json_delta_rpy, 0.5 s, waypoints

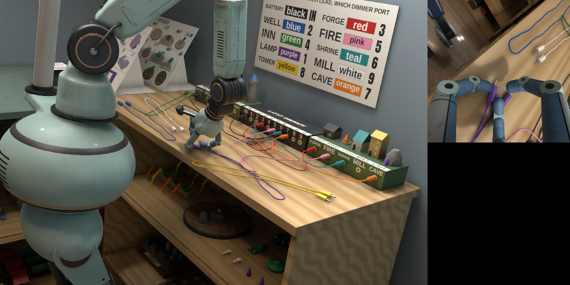R 326 28 14, 3 57 -82, 88 38 29, 26, tips 0 -21 133, 19 11 133, -18 10 133. Base. Camera -437 -1158 539, 54 77 -34, 84 -54 11

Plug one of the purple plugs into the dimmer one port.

{"arm": {"position": {"x": -19.7, "y": -13.8, "z": -1.7}, "rotation": {"roll": -0.2, "pitch": 0.3, "yaw": 19.1}, "grip": 0.18, "index": {"index_x": -0.2, "index_y": -0.1, "index_z": -0.1}, "middle": {"middle_x": -1.0, "middle_y": 0.1, "middle_z": 0.0}}, "base": {"forward": 0.1, "left": 0.0, "turn_left": 0.0}}
